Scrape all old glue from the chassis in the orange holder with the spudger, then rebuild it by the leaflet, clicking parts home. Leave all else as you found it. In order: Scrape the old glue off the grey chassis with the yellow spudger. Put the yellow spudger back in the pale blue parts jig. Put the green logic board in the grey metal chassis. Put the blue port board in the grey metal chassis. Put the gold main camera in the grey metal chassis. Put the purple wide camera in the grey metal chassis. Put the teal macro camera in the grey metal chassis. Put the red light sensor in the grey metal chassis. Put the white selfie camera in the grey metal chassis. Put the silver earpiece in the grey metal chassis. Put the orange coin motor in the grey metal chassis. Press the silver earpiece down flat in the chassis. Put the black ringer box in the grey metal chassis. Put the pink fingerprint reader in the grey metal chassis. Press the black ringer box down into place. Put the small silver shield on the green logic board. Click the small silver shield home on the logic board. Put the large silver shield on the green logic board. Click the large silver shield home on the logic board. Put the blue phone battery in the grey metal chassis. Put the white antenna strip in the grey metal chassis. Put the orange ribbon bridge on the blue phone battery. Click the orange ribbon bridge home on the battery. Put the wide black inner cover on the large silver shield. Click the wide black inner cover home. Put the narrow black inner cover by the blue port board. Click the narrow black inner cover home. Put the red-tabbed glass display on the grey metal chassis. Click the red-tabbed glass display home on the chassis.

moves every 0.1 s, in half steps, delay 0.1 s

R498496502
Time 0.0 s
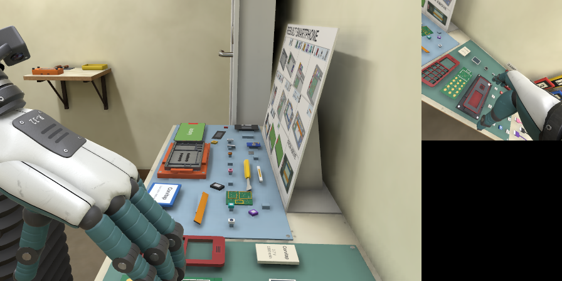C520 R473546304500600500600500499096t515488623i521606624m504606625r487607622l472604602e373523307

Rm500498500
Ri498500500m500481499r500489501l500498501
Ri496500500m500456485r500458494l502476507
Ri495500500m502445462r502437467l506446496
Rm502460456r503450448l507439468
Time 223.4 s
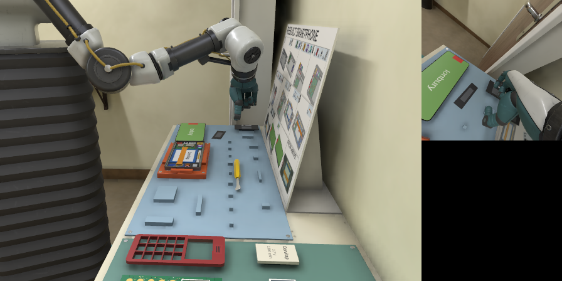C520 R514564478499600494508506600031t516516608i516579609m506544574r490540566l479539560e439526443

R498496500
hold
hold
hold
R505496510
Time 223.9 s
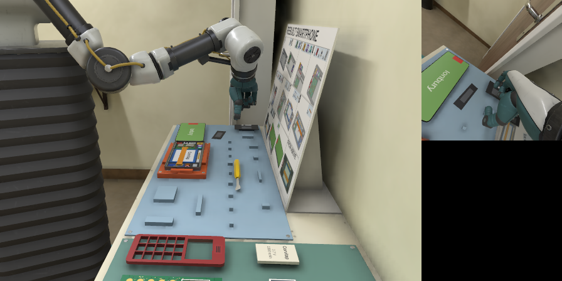C520 R514563477499600495508505600031t516516608i516579609m506544574r490540566l479539560e439526443

R513496521502498500500
R528496538504498500500
R537498550506496498500
R533508548506496498500
R522520535506498500500
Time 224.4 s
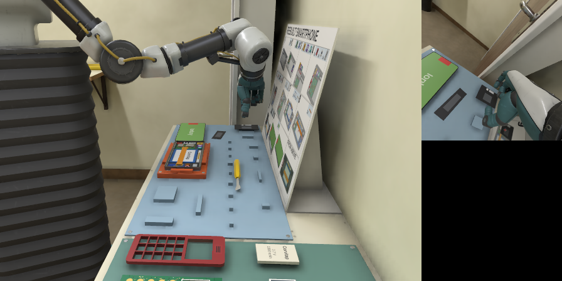C520 R522565487500600498506502600031t516516608i516579609m506544574r490540566l479539560e446520452

R509524517
R502518504
R498508500
R498500500
hold
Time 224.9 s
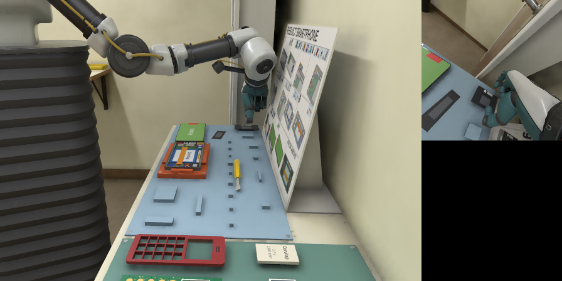C520 R523569489500600500506500600031t516516608i516579609m506544574r490540566l479539560e447519454

hold
hold
hold
hold
R496494500
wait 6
R496506500500498498500
R496516498
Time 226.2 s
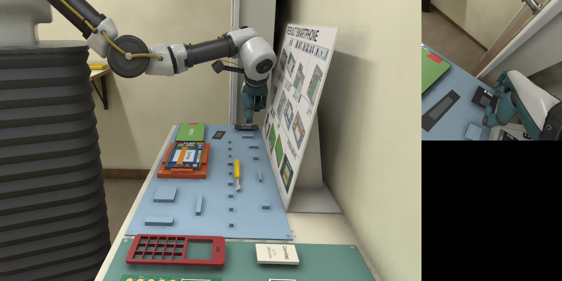C520 R523569489500600500505500600031t516516608i516579609m506544574r490540566l479539560e447519454

R496522498500498500500
R498520500
R498512502
R496504500
R496500500
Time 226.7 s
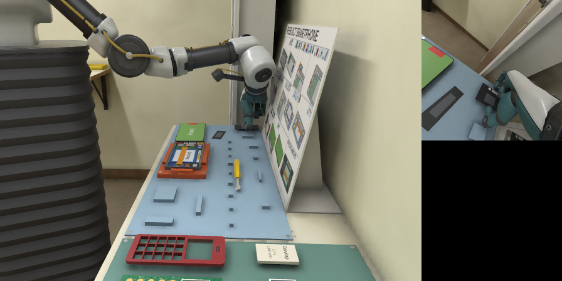C520 R523574489500600500504500600031t516516608i516579609m506544574r490540566l479539560e447519454

Rt501503499i501495499
Rt501504499
hold
Rt501505499i501495500
Rt500500499i500499500
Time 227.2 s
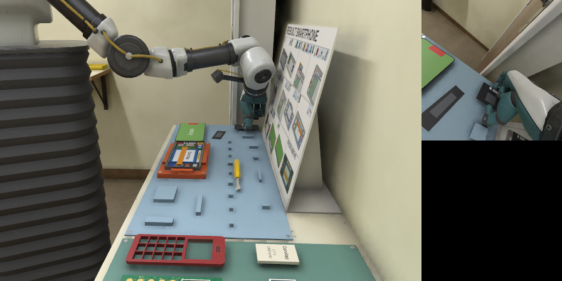C520 R523575488500600500504500600025t516519607i517575608m506544574r490540566l479539560e447519454

Rt500502499i500498499m501500499r500500499l500501499
Ri500497498m501500497r500500497l500500497
Rt500503500
Ri501496499m500500497r500500497l501500497
Rm500500497r500500497l501501497
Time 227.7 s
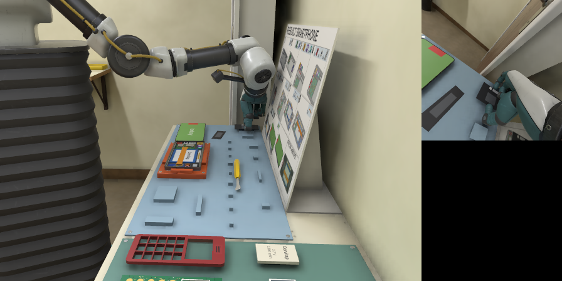C520 R523575489500600500504500600025t517519607i516574607m507544572r490540563l479539557e447519454

Rm500500497
R498494500m500500497r500501497l500501498
R498478500
R498460496m500500497l500501498
R492448474
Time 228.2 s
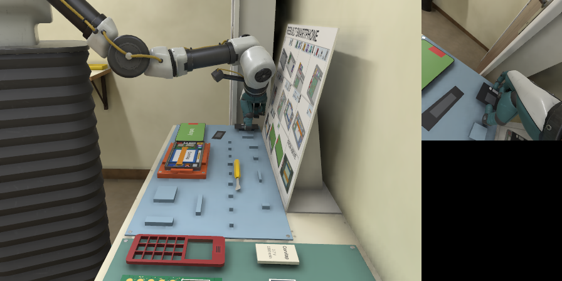C520 R523572488500600500504500600025t517519607i517574607m507544567r490541559l479540554e447519454

R484448445500502500500
R476466413
R473486391500502500500
R472496382500502500500
R473496383500504500500
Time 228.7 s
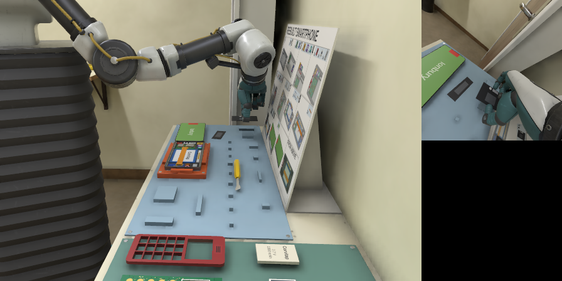C520 R519564471501600500505500600025t517519607i517574607m507544565r490541559l479541553e442522437

R473496389
R476498399
R481498421
R487496451
R492496476
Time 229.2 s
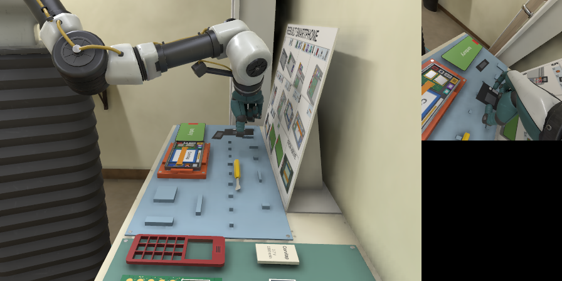C520 R513564442501600500507500600025t517519607i517574607m507544565r490541559l479541553e435516410

hold
hold
hold
hold
B499500500
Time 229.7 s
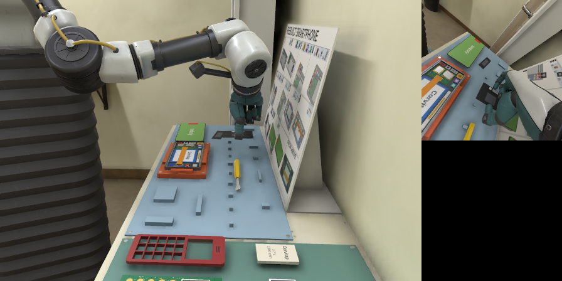C520 R513564440501600500507500600025t517519607i517574607m507544565r490541559l479541553e435516409

B492503500
B480509501
B467515502
B456519502
B448522502
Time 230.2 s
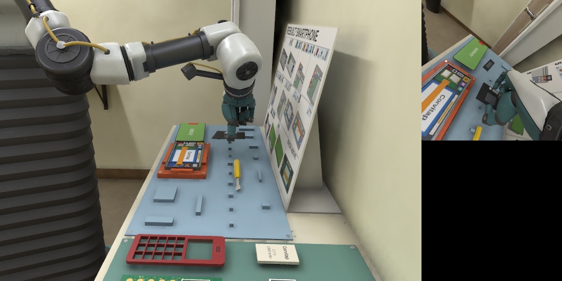C520 R503565441500600500507500600025t517519607i517574607m507544565r490541559l479541553e420516408

B446523503
B449522503
B456519502
B468514501
B481509501
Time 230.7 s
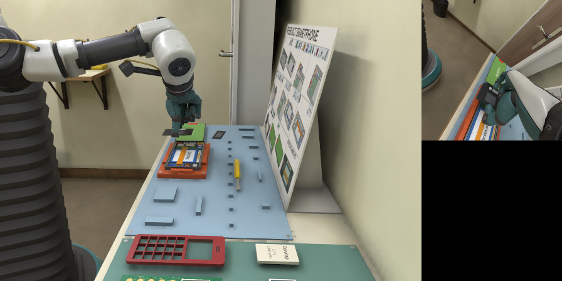C520 R475563443501600500506500600025t517519607i517574607m507544565r490541559l479541553e398516411

hold
hold
hold
hold
hold
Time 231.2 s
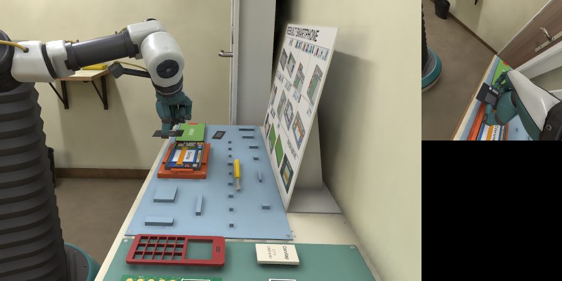C520 R471565443500600500506500600025t517519607i517574607m507544565r490541559l479541553e394516411

hold
hold
hold
hold
R518498501
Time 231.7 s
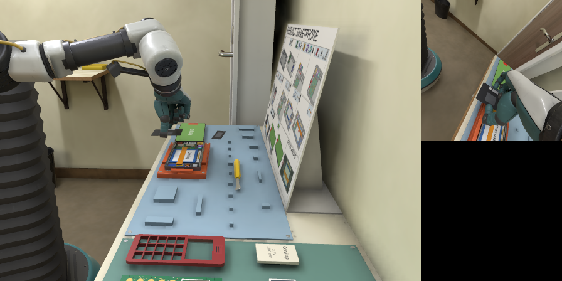C520 R470564443501600500506500600025t517519607i517574607m507544565r490541559l479541553e393516411

R536498500
R556500500
R562504502500502500500
R542512503
R518520503
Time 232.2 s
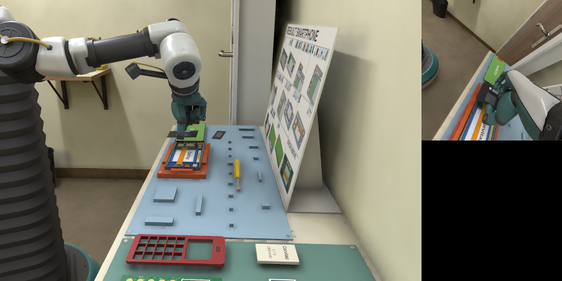C520 R483565443500600500507500600025t517519607i517574607m507544565r490541559l479541553e406512424

R500514500
hold
hold
hold
hold
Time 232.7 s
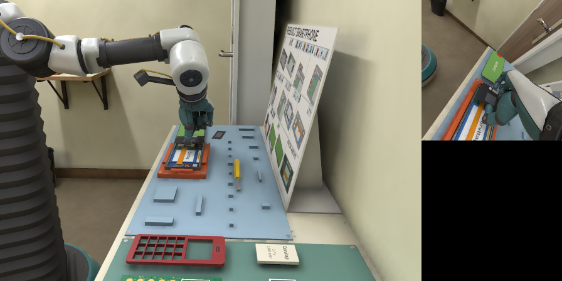C520 R484568443500600500507500600025t517519607i517574607m507544565r490541559l479541553e407512425

R498496502
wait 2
R496500500498498502500
R496506500498498504500
R496508502498498504500
R496506502
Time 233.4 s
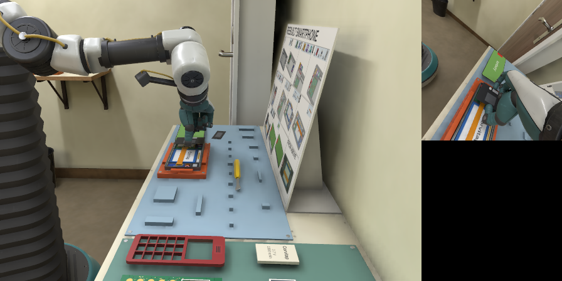C520 R484569443499600499506501600025t517519607i517574607m507544565r490541559l479541553e408511427

hold
R496496500500500500500
R496496500
hold
hold
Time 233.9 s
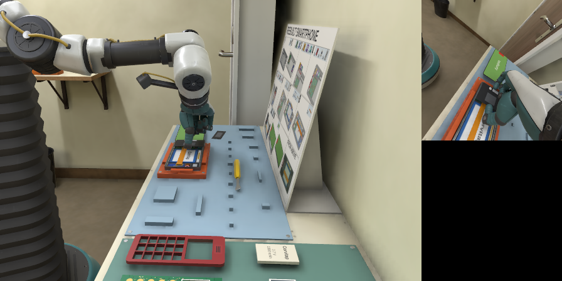C520 R484571443498600499505501600025t517519607i517574607m507544565r490541559l479541553e409510428

hold
Rt500502499i500498500
Rt501500500i500499500
Rt499498501i500502500
Rt499496502i500504500
Rt499497501m500500501r500500501l500500501
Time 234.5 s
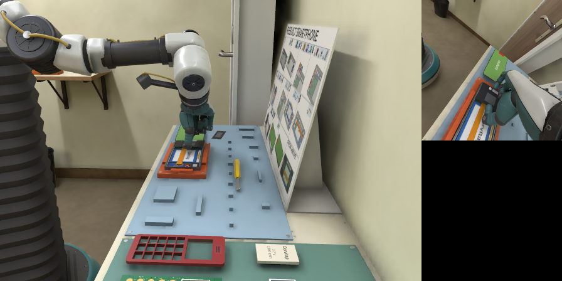C520 R484571443498600499505501600026t517518607i517575608m507544565r490541559l479541553e409510428

Rt500498500i499503500m500500505r500499503l500500502
Rt500500499m500500506r500498503l500500503
Rt500500499m500500506r500498503l500500503
Rm500500504r500500502
Rr500500502l500500502
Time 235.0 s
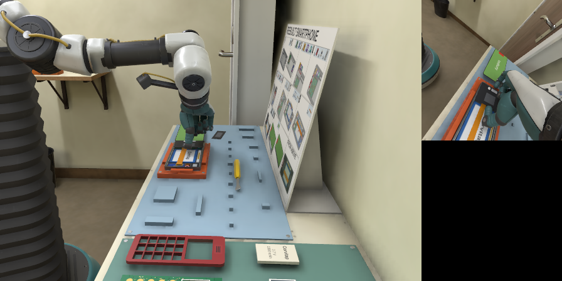C520 R484571443498600499505501600030t516516607i516578608m507543573r490539563l478541557e409510428

Rr500500502
Rr500500502
Rm500500501r500501502l501498502
R498492498498500500500
R498484494496500500500
R497482484488500499500
R496490468480500497500
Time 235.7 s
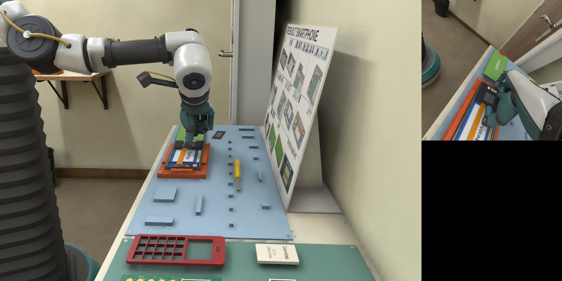C520 R484569442497600497505504600030t516516607i516578608m507543574r490540566l479539559e409511427

R498496464478500499500
R498496472484500499500
R499498484490500499500
R496502492
R498502498
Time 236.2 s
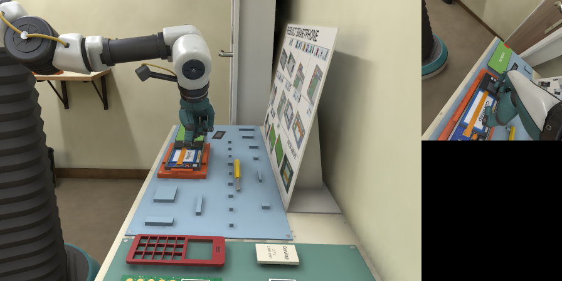C520 R484569434498598482506518598030t516516607i516578608m507543574r490540566l479539559e408511427

R500500498
R500500496
hold
R496498500
R492498501
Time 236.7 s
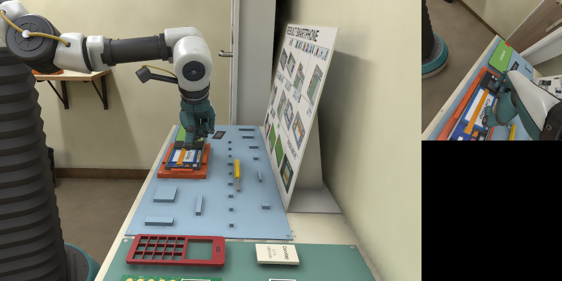C520 R484570433499598483506517598030t516516607i516578607m507543574r490540566l479539559e409510427

R490498501
R490498501
R494498502i500501501
R498498506
R501498508
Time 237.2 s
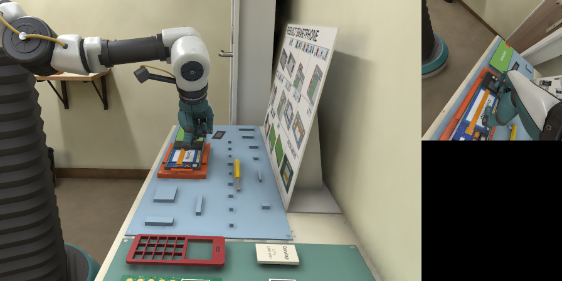C520 R483570433499598483506518598030t516516607i516578607m507543574r490540566l479539559e408511426

hold
hold
hold
R498498500i499502502
Ri499503502
hold
